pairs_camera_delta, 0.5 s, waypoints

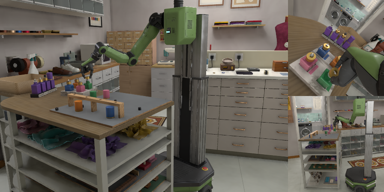R -395 -134 1707, 1 97 22, -99 -2 14, 14, tips 14 27 124, 15 66 126, 7 45 63, -10 43 56. Base. Camera 1260, -2 -97 -24

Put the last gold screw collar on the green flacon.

position x=+0 y=+5 z=+1 rotation rx=+0.0 ry=-0.1 rz=+0.0 grip=-14 thumb thumb_x=+2 thumb_y=+13 thumb_z=-3 index index_x=+3 index_y=-13 index_z=-4 middle middle_x=+0 middle_y=-1 middle_z=+0 ring ring_x=+0 ring_y=+0 ring_z=+0 | base forward=+0 left=+0 turn_left=-0.1
